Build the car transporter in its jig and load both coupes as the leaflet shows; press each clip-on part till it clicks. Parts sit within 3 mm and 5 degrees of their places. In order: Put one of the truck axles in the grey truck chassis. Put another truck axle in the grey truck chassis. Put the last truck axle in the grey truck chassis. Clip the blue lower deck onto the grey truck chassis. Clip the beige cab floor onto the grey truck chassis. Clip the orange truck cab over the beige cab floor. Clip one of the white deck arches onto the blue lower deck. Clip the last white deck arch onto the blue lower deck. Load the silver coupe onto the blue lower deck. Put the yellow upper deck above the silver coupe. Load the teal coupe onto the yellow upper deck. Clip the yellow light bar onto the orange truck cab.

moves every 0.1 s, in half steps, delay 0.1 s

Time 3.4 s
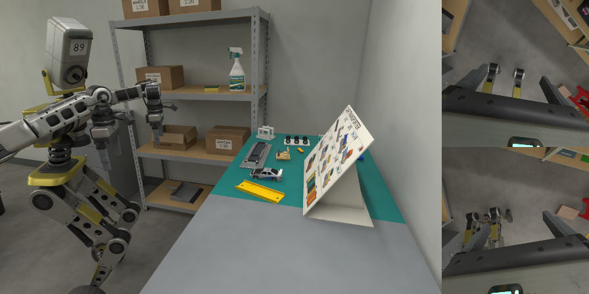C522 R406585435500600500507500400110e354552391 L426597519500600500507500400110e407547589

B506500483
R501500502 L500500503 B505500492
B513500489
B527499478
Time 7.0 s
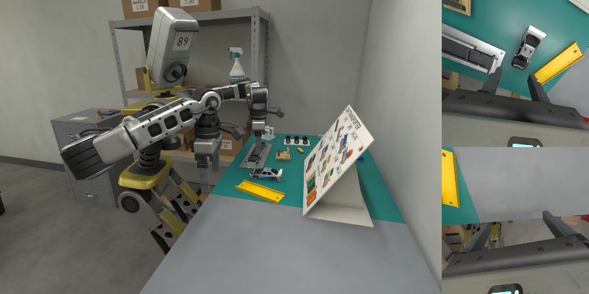C522 R491585400500600500481500402110e429552371 L536598485500600500494500400030e530548557

L557512595500456500500
L562512604500452500500
L563512609501452502500
L563512609501452502500
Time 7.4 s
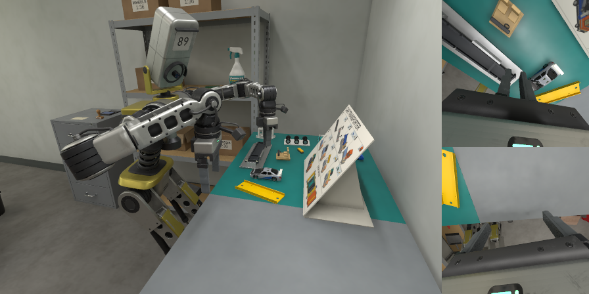C522 R491585400500600500481500402110e429552371 L550600508500600500529500404018e527550576

L564512607502452499500
L564512607502450499500
L562512607500450500500e475502551
L562512607500452500500
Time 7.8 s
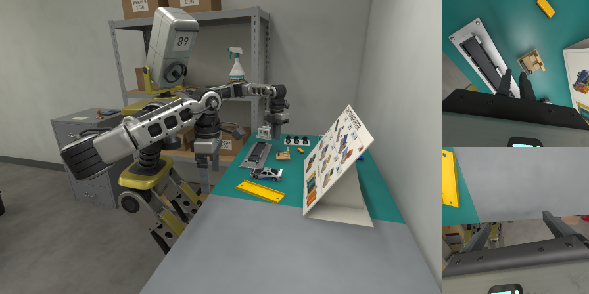C522 R491585400500600500481500402110e429552371 L563603532500600500563500422018e521552590

L564512607502452499500
L564514607502452499500
L563512606500452500500
L561512603500454500500
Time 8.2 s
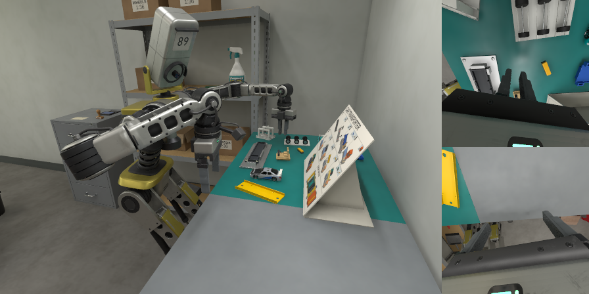C522 R491585400500600500481500402110e429552371 L578606556499600500587500450018e518554596

L552516589502458499500
L541520570502466499500
L524528539502480499500
L510530512502492499500
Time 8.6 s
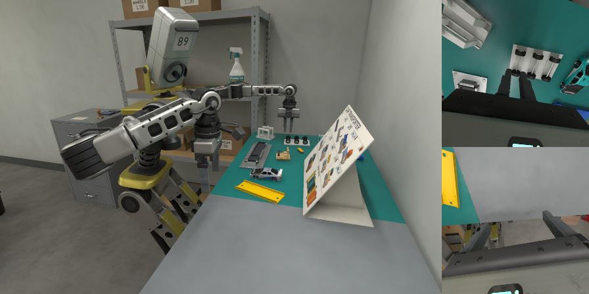C522 R491585400500600500481500402110e429552371 L586610571499600500597500474018e518556595

L503520500
hold
hold
hold
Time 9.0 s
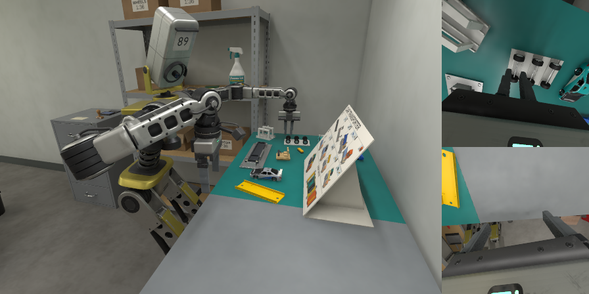C522 R491585400500600500481500402110e429552371 L587613571500600500597500475018e519557595

L502518499
L503538497
L502540499
L500530500
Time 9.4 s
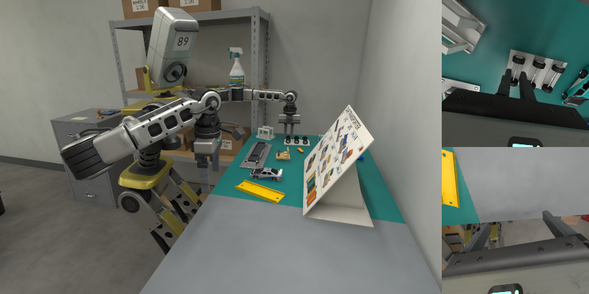C522 R491585400500600500481500402110e429552371 L587619571500600500597500475018e519560594

L500518500
hold
hold
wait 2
L500500500500500500482
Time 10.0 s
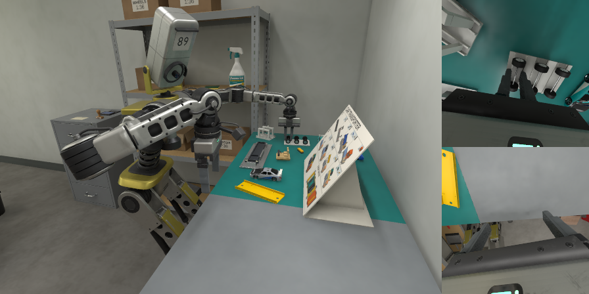C522 R491585400500600500481500402110e429552371 L587621571500600500597500475018e519561594

hold
hold
hold
L500496500
L499480498500502500500
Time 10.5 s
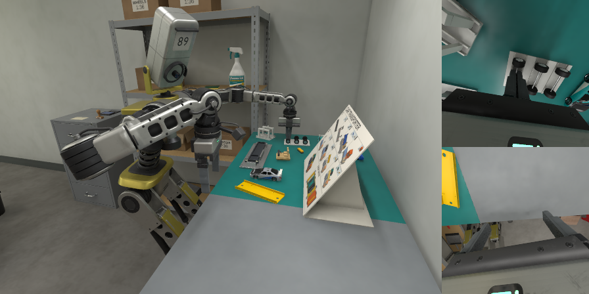C522 R491585400500600500481500402110e429552371 L587621571500600500597500475001e519560594

L493462495499508498500
L477458485500528500500
L459464472500550500500e483480524
L442474460500566500500e478484531
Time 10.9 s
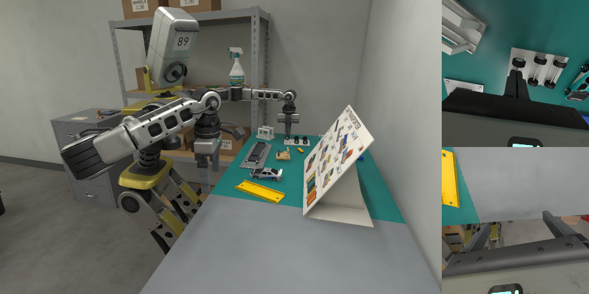C522 R491585400500600500481500402110e429551371 L584614569500600500592500460001e516557598

L430482452500574500500e474488531
L424486448501576502500
L423486447500576503500
L425484445498576501500
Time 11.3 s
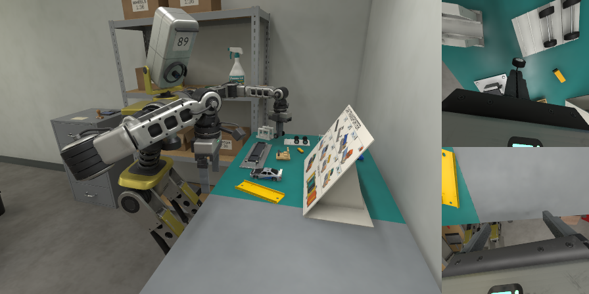C522 R491585400500600500481500402110e429552371 L568610558501600501556500417001e512555604

L424486448498578501500
L424486448501578502500
L428490450501574502500
L439504457498564501500
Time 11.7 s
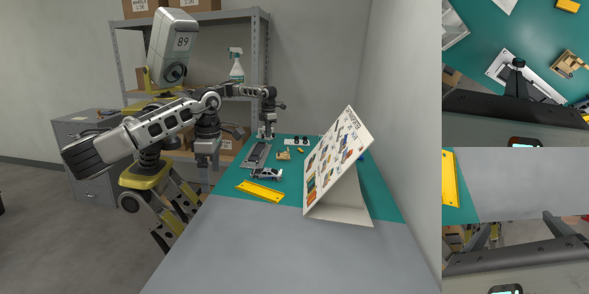C522 R491585400500600500481500402110e429552371 L551606546501600500501500400001e510554606

L455522467498552501500
L475532482500532500500
L489532493
L497518500500502503500
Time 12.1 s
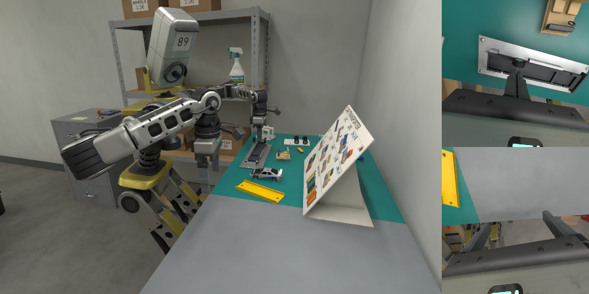C522 R491585400500600500481500402110e429552371 L543611540501600500468500405001e511557605

L500506500
hold
hold
L502512499
